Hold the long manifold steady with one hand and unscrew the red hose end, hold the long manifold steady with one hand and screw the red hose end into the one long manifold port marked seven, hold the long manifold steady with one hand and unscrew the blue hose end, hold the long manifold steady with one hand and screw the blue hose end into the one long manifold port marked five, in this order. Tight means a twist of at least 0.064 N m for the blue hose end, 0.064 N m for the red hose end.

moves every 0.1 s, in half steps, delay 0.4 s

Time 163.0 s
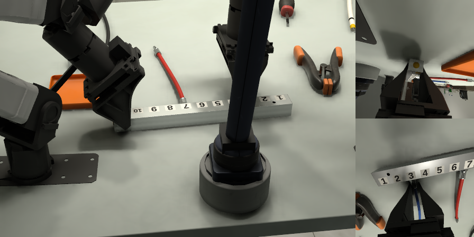C536 R529645464501600497401501487018 L480644448565576509486500599030

R498496500489500570500
R494492502487502604500
R490492504486500625500
R492488504486500633500
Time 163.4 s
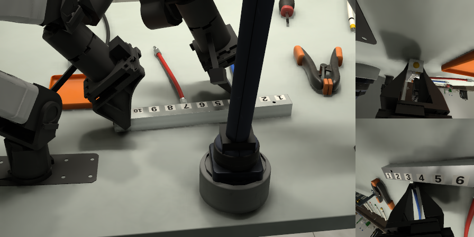C536 R530645464540592502409540487018 L480644448565576509486500599030

R496486504488500634496
R500486502488500626500
R502490502489500606500
R504494500490502582500
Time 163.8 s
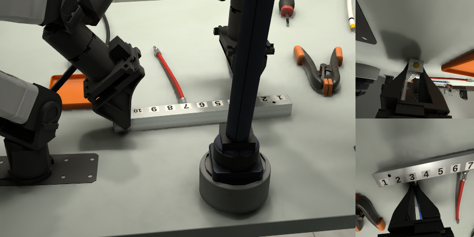C536 R529645464482598493403481488010 L480644448565576509486500599030

R506498502494502550500
R504500500497502526500
hold
hold
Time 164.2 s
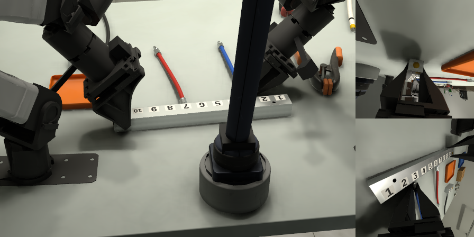C536 R528643464423562486438422493010 L480644448565576509486500599030

hold
hold
R502496500505500478510
R500494498512498453508
